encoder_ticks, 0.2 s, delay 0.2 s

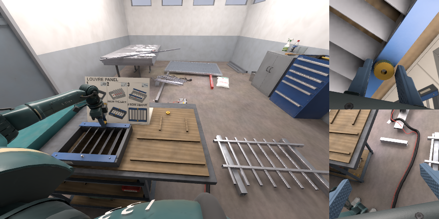R joints -7 55 51 123 -81 100 -19, 348 -391 289, 53 48 -70, 64 -77 -5, 110. L joints 54 74 -59 81 -99 85 131, 438 518 81, 0 0 -100, 81 59 0, 37. Torso joints 457. Base. Camera 111 28 538, 75 26 -61, 32 -95 0
1964,2676,2628,3442,1125,3185,1834,110,2664,2888,1376,2967,924,3014,3535,37,457,0,0,2048

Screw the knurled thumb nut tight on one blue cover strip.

1964,2676,2628,3442,1125,3185,1834,110,2654,2886,1389,2966,920,3017,3747,25,457,0,0,2048
